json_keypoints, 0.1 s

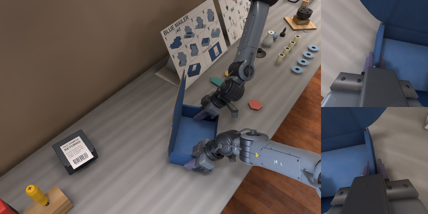R 329 -95 812, 51 0 -86, 1 -100 0, 18. L 328 140 813, 53 1 -85, 2 -100 -1, 13. Base. Camera 321 584 1625, 16 -64 -75, -97 -24 -1
{"right": {"points": [267.2, -95.6, 915.5, 328.4, -76.3, 812.3, 328.7, -114.2, 812.4]}, "left": {"points": [264.4, 138.1, 915.4, 328.1, 123.2, 813.4, 327.5, 156.4, 813.6]}, "base": [0.0, 0.0, 0.000]}

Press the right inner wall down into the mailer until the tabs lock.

{"right": {"points": [236.5, -95.5, 943.0, 301.5, -71.7, 842.1, 301.5, -119.6, 842.1]}, "left": {"points": [261.6, 140.5, 911.9, 327.2, 127.4, 811.3, 327.0, 156.1, 811.5]}, "base": [-0.1, 0.0, 0.000]}
